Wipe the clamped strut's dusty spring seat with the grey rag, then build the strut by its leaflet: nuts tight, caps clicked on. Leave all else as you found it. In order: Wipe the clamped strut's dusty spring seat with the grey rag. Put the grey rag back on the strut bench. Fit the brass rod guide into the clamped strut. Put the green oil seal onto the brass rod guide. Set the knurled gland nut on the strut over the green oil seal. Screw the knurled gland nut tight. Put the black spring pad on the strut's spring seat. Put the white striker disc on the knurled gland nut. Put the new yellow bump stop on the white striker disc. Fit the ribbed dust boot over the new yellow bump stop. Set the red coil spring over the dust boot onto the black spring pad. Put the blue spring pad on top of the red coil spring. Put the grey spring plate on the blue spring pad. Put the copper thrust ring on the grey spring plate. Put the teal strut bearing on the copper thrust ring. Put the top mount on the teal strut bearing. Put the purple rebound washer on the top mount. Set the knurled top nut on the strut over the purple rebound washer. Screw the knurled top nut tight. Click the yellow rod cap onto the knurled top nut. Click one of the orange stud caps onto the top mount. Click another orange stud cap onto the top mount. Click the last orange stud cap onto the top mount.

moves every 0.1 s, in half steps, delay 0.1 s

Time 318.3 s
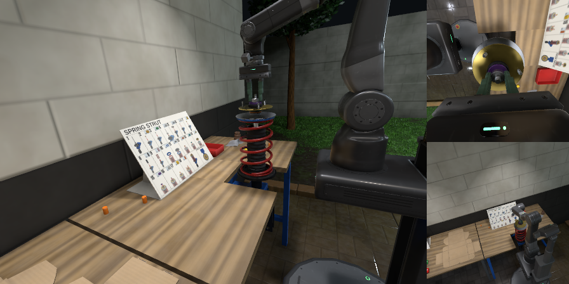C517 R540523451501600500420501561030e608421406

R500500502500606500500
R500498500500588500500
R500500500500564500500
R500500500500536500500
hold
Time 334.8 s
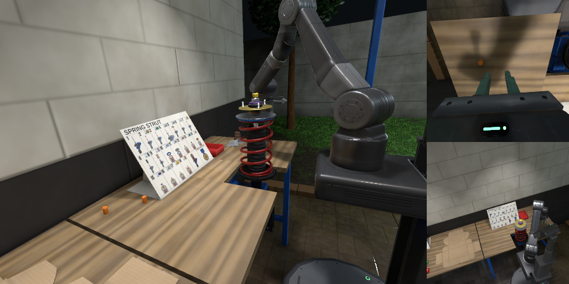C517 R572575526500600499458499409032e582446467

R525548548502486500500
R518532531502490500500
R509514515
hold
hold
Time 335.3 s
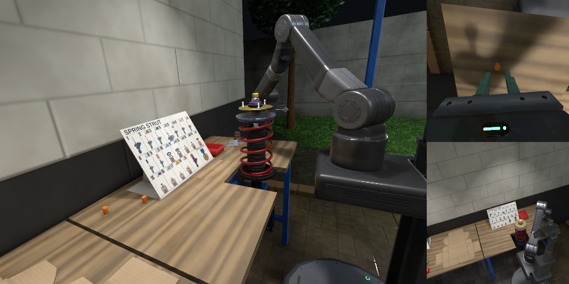C517 R578587538500600499470499405032e583457479

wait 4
R501496496
hold
hold
hold
R500522498
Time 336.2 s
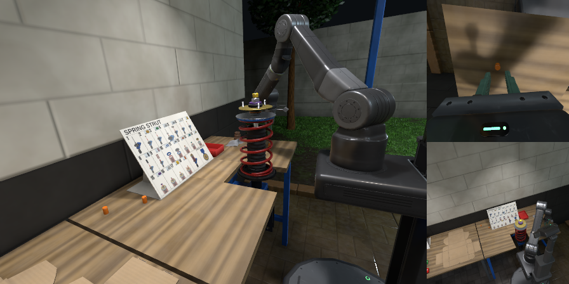C517 R578586538500600500469500405032e583456479

R500544498
R500554498
R502548498
R501538496
R501528496
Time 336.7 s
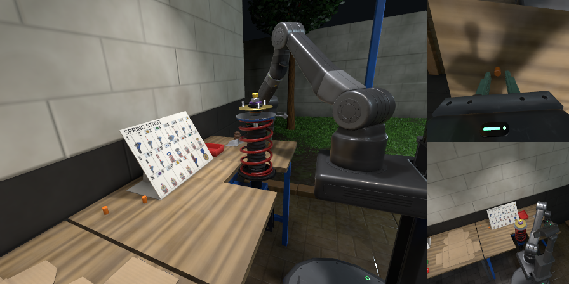C517 R578598538500600500469500405032e581464485

R500514498
hold
hold
R502498498500500500468
hold
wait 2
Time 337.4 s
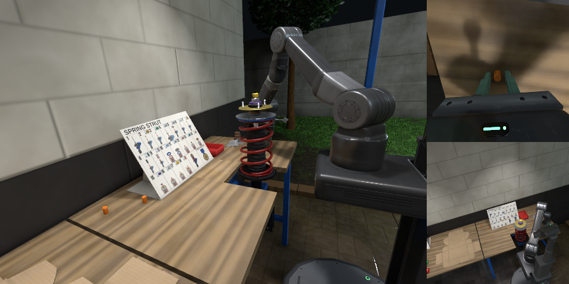C517 R578601538500600500469500405032e580466486

hold
hold
hold
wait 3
R499466492502498500500
R497432482500496500500
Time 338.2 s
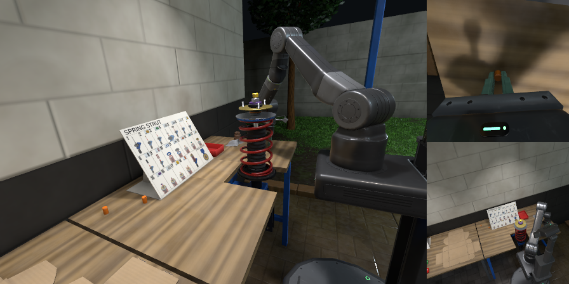C517 R578601538500600500469500405015e580466486

R491412463500490500500
R484408444500484500500
R479406429500480500500
R480406422500478500500
R479406420498476500500
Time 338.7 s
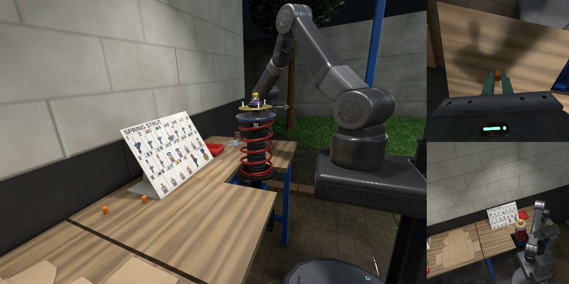C517 R574577525500600501482501402015e583444464

R477408419498476500500
R477408419498476500500
R475408419500476500500
R475410419500476500500
R473410420498474500500
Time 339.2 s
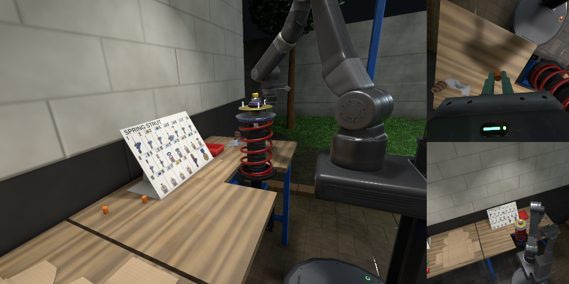C517 R568554506500600501503501400015e588431442

R471410422498474500500
R469412422498474500500
R468414423498474500500
R467416421500474500500
R466418417500472500500
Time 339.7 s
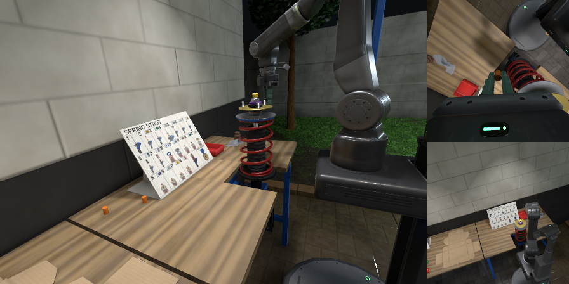C517 R560530484500600500527500404015e600422417

R466426415498472500500
R469442418498474500500
R473460428498478500500
R480482447498484500500
R486498466498490500500
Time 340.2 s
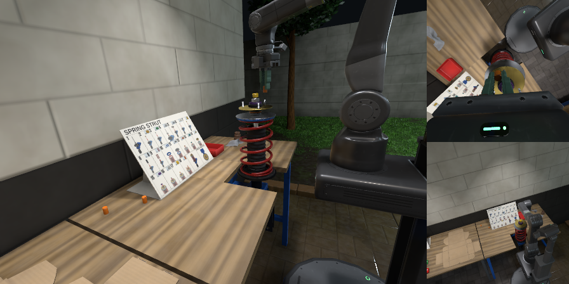C517 R552512461500600501551500414015e616421402

R493502483
hold
hold
hold
hold
hold
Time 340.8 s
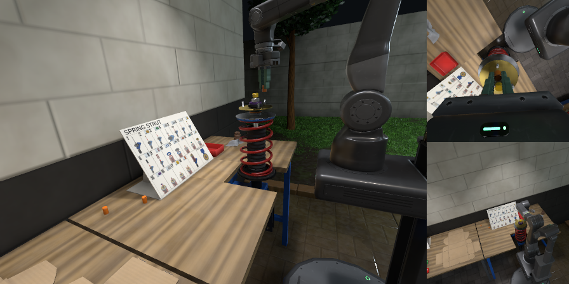C517 R550512458500600500553500415015e616421402

hold
R498502502
hold
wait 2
R504516501
R507530503
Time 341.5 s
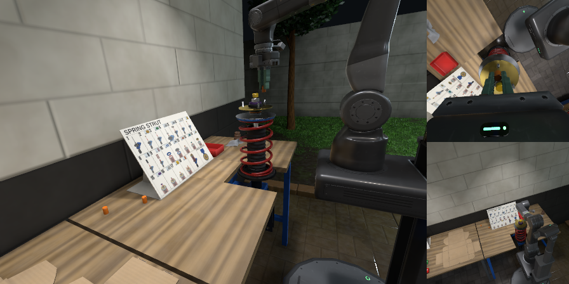C517 R551514458500600500553500415015e615421402

R505534503
R502530502
R500526500
R500524498
R500524498
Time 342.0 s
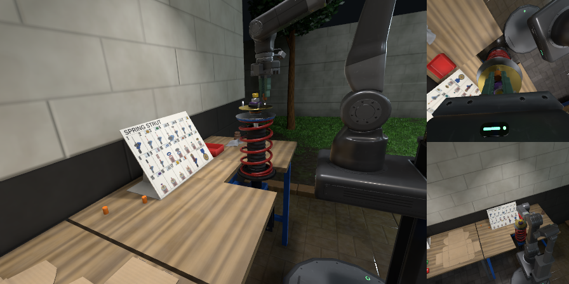C517 R551521459500600500553500415015e613421404

R500524500
hold
R500504500
hold
hold
R502506500
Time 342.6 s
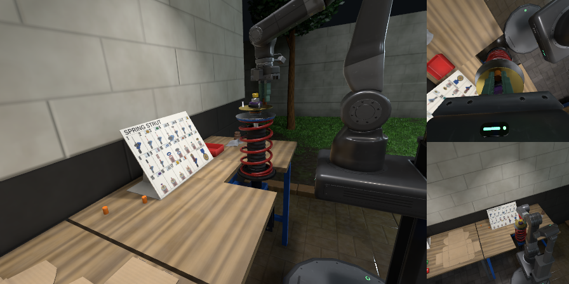C517 R551525459500600500553500415015e611421405

R502512500
R500516500
R500520498500500500500
R500520498
hold
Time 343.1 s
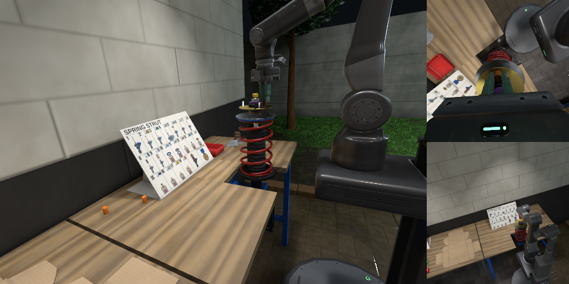C517 R551526459500600500553500415015e610421405

hold
R500504498
R500492498
R500490498
R500492500
hold
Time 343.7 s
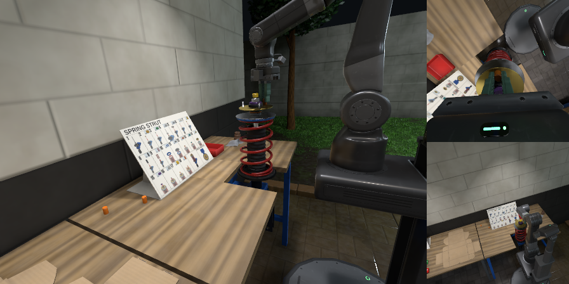C517 R551525459500600500553500415015e611421405

hold
R500496500500500502510
R500496500500500502509
hold
hold
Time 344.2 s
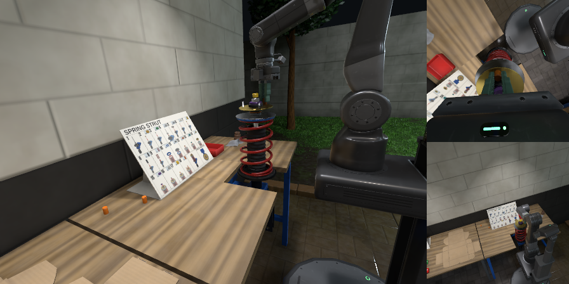C517 R551525459500600500553500415015e611421405

hold
hold
hold
hold
R500472498
R498442498500498500508
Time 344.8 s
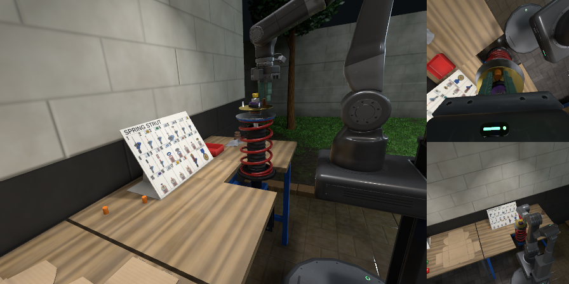C517 R551524459500600500553500415024e611421405

R482424501502494498500
R465422500502490498500
R457436498502488498500
R456456494502486498500
R439484479502482498500
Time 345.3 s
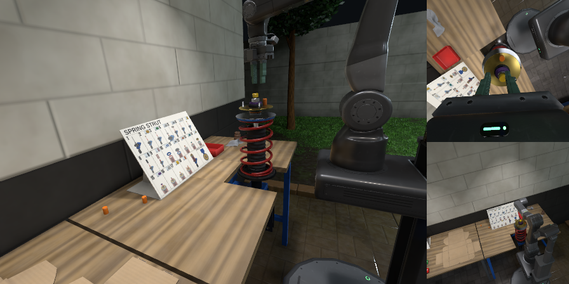C517 R542505458501600502561501421032e613421404

R420506464502478498500
R410524451500476498500
R409538446500474500500
R411546445502474500500
R413550445502474500500
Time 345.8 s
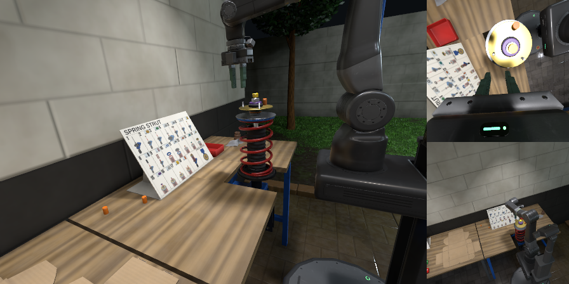C517 R521510447503600503576500435032e601422407

R413554445500476500500
R415556444500476500500
R417556444500476502500
R419558444500476502500
R419558444502476500500
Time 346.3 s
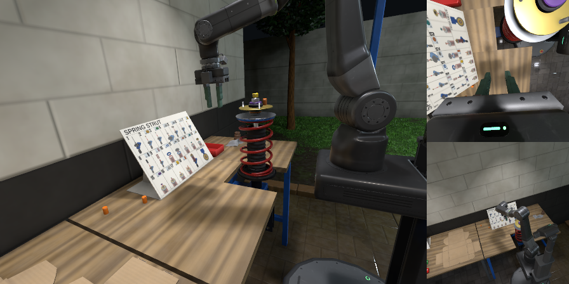C517 R496527430503600505590500456032e575428406

R417560444502476500500
R417560446500476502500
R417560448500478502500
R418562452502478502500
R417566456504478501500
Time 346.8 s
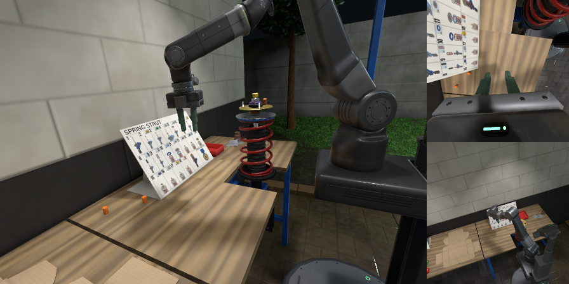C517 R475542417502600508597500474032e556437401

R416568465504480501500
R415572471506480499500
R417574479508480501500
R416578485508482501500
R418580497509486502500
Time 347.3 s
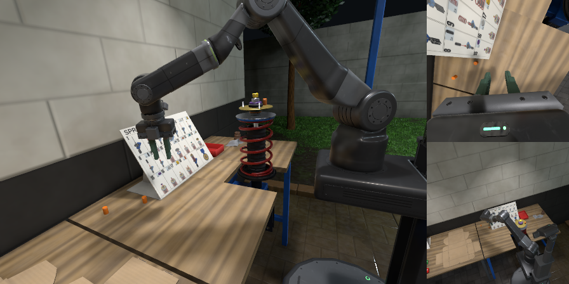C517 R451562408501599514600500494032e533456394

R420582507511488502500
R428576515513490502500
R439570521511492502500
R457552522509494502500
R473534519507498503500
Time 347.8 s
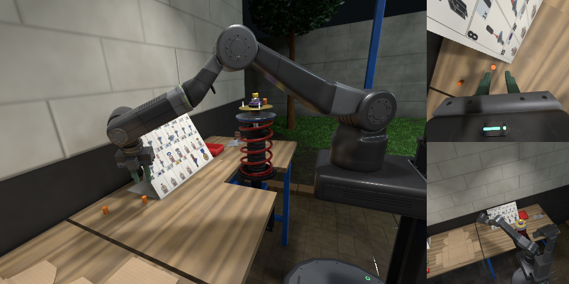C517 R430584411499597524600500504032e514486391

R486514511
hold
R502498502500500500500
hold
hold
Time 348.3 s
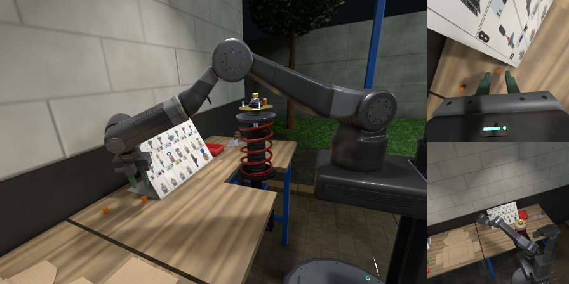C517 R428586412499597526600500504032e512489392

hold
hold
R505496503
hold
R504496501
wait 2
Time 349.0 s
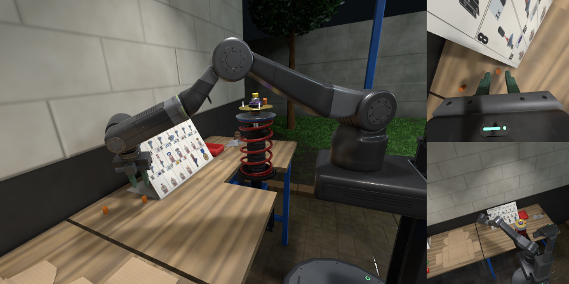C517 R429586412499597526600500504032e512489392

R503520506
R504544509
R504554509
R503546506
R503538504
R502526502
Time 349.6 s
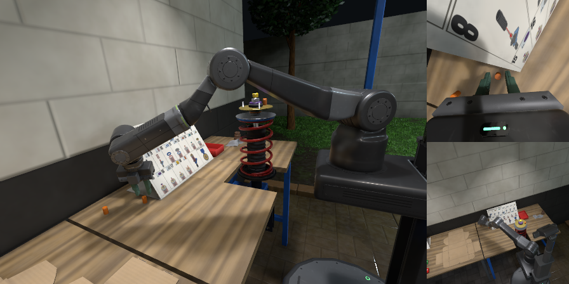C517 R429596414499597526600500504032e510495392

R502514502
hold
hold
R502498500500500500468
hold
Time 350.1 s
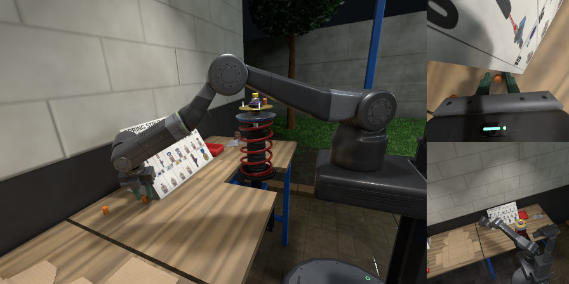C517 R429600414499597526600500504032e509497392

hold
hold
hold
hold
hold
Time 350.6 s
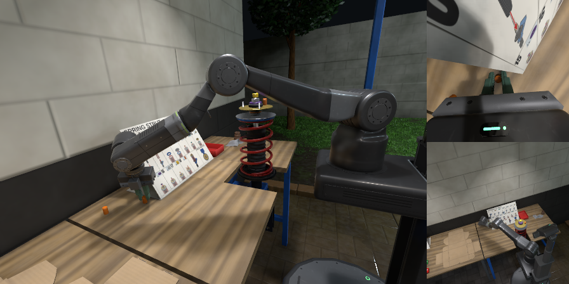C517 R429600414499597526600500504015e509498392

hold
R506468497500498500500
R508436490500496500500
R515414473500492500500
R523412457500490500500
R531410450500486500500
R538414452500484500500
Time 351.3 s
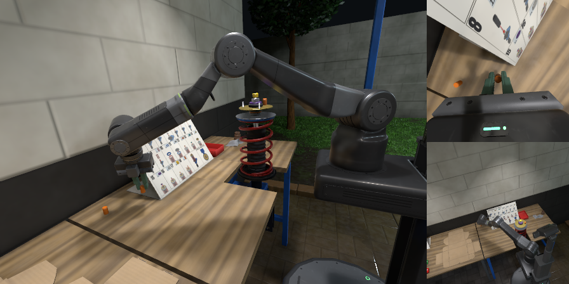C517 R432582407497597526599500511015e517480388

R554416472500484500500
R569420498500484500500
R581424522500486500500
R588430539500488498500
R591438552500488498500
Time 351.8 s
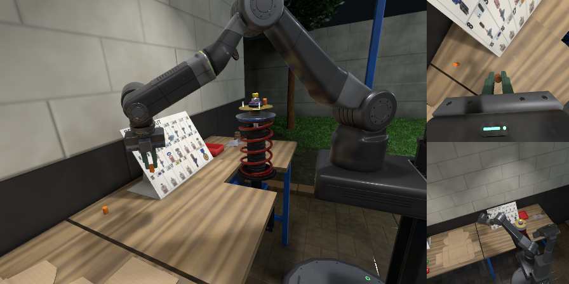C517 R449561405493597525597501525015e535455390

R590446561500488498500
R589450565500490500500
R590450567500492500500
R592450567500492500500
R591450565502490498500
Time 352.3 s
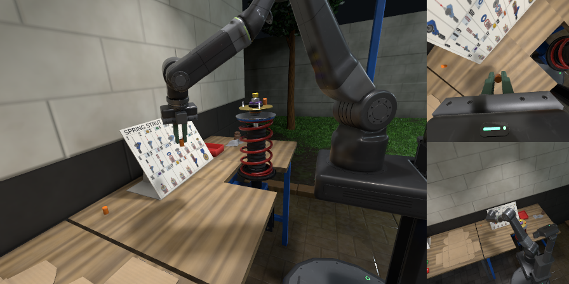C517 R471548420491597524594501534015e552439398

R589450565502490498500
R589448563500492500500
R590446561500492500500
R592444558500490500500
R590442557502490498500
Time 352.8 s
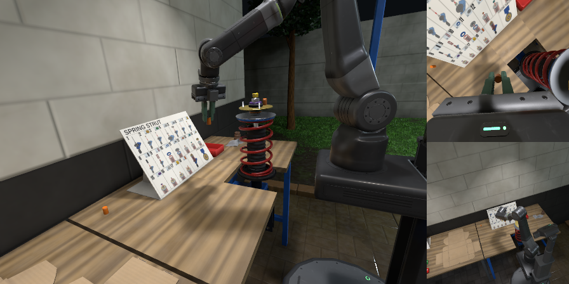C517 R495534437489597523591501542015e577427405

R589438555502490498500
R589438551500492500500
R586438547500492500500
R575446541502492500500
R559456532502494498500
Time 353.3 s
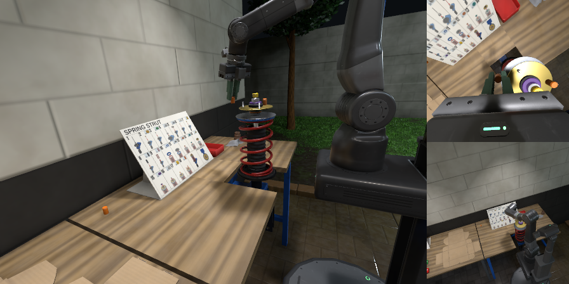C517 R521516453486597522586501551015e608421405

R540474521500496498500
R525490514
R512500508
R502500502502500500500
hold
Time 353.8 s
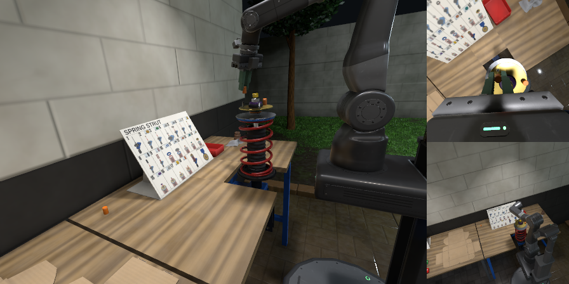C517 R529512457486597522585500553015e613421404

hold
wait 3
R500502500
R498502500
hold
hold
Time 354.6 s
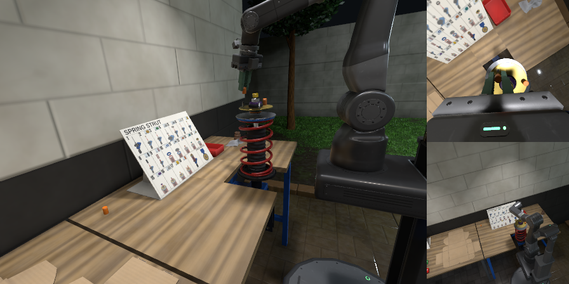C517 R529512457486596522585500553015e613421404

hold
R495516507
R490530514498500500500
R492524512
R499508504500500500500
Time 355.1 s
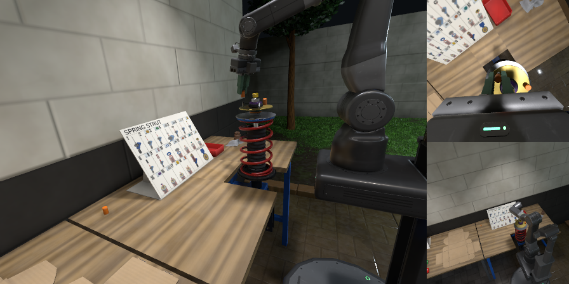C517 R527516459486597521585500553015e609421405

hold
hold
hold
R500510500
R500522500
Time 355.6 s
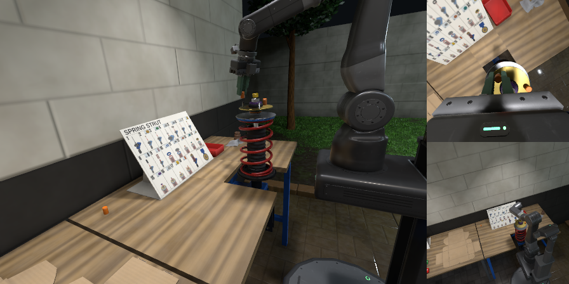C517 R527517459486597522585500553015e608421405

R500526500
R500524500
R500524498
R498526500
R500514500
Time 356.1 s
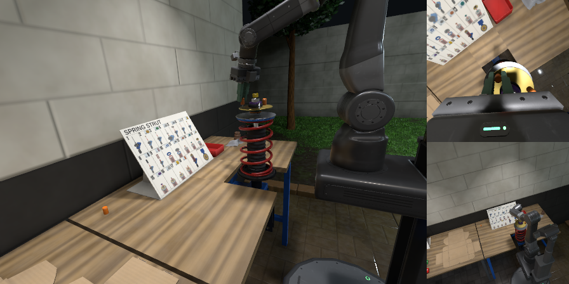C517 R527523459486597522585500553015e605421406

hold
hold
R500506500
R500512500
R500516500
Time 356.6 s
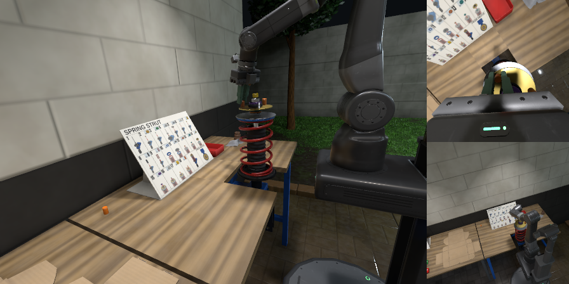C517 R527525459486597522585500553015e604421407

R500522500
hold
hold
hold
R500504500
R500492500
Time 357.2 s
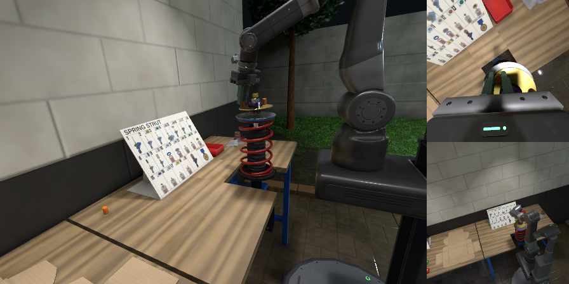C517 R527525459486596522584500553015e604421407

R500490500
R500490500
hold
hold
R498494500500500500510
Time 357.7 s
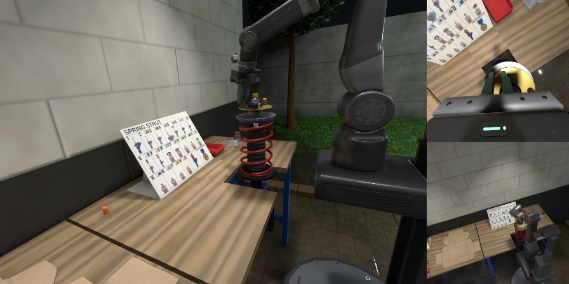C517 R528525459486597522585500553015e605421407

R498494500500500500509
hold
hold
hold
R502500500
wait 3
R500476500
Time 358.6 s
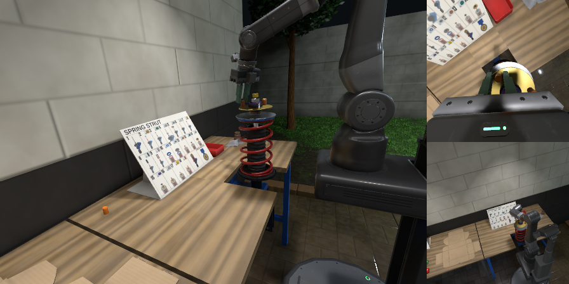C517 R527524459486597522585500553024e605421406

R498454498500500500508
R486462490502498502500
R466486482504498501500
R439512466507496505500
R414530455509494506500
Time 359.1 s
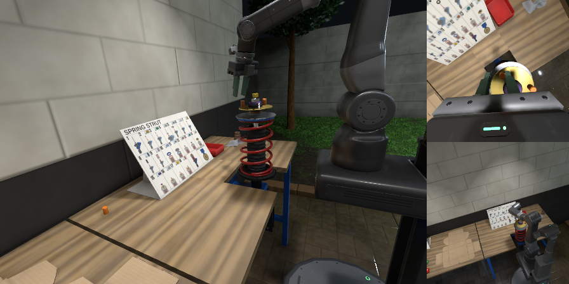C517 R522517456485596524584500554032e604421406

R403540447512492508500
R398544445512492508500
R400548443512490510500
R400550445510490510500
R400550445508490509500
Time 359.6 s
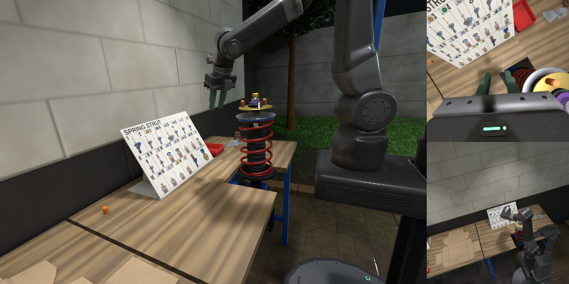C517 R498528443477592532580499560032e586424405

R400552445508488509500
R402554445508488509500
R403556447508488509500
R403556447508488509500
R403556447508488509500
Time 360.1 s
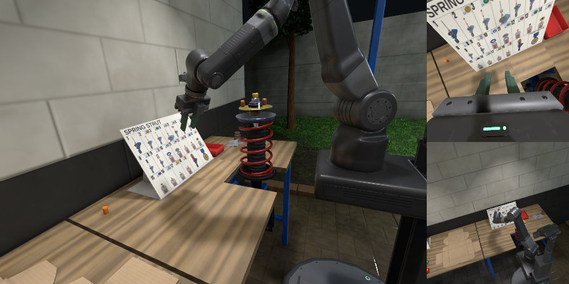C517 R471542428467587536574500567032e561434400

R405556446506488509500
R403558449506486509500
R404558451508486509500
R404558453506486509500
R404558455506486509500
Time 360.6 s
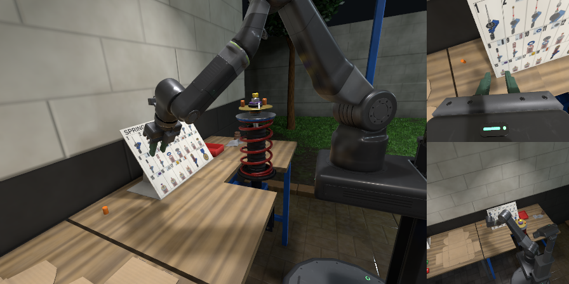C517 R444558414457582538566499575032e539451392

R403560457506484511500
R401562459506484511500
R402560465506484511500
R409556470506484511500
R418550476506484511500
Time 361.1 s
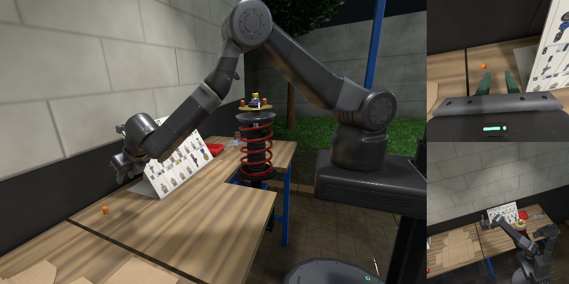C517 R417575402446576536555500584032e521474386

R438538483504488509500
R460524491503492508500
R481510497
R494502501
hold
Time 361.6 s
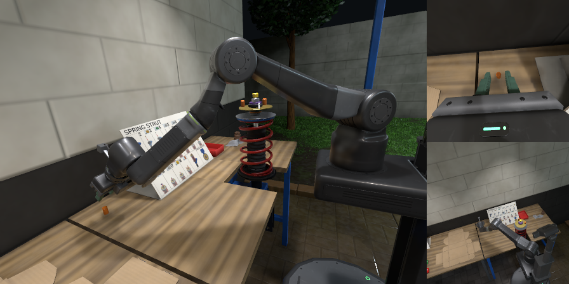C517 R403585397438571533547499588032e513490384

hold
hold
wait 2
R506496501
hold
hold
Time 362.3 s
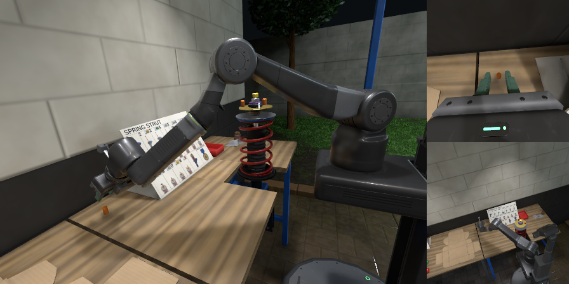C517 R403585397438571533547500588032e513490385

hold
R489518508
R479538516
R477550516
R484546511
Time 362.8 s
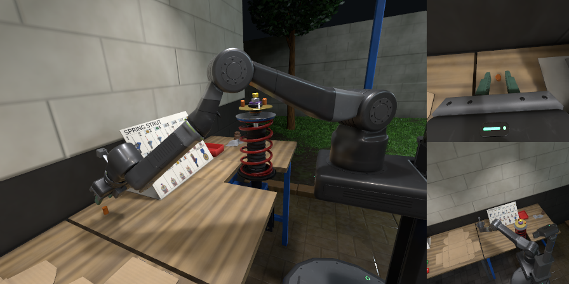C517 R399592400438571533547500588032e510498385

R493540507
R499530504
R502516502
hold
hold
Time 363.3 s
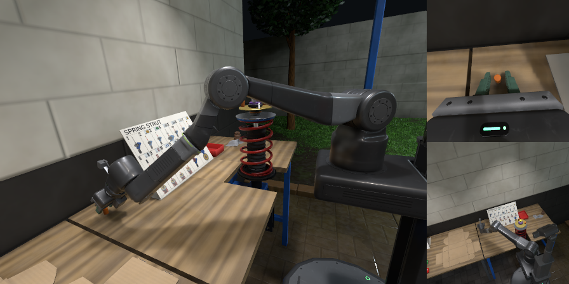C517 R397599400438571533547500588032e508505386

R504496499498500500468
hold
R502498502
hold
hold
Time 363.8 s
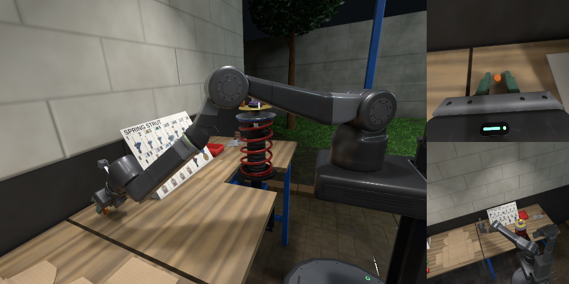C517 R397599400438571533547500588016e508505386

hold
hold
hold
R508466501
R519436503500502500500
R544416506500508500500
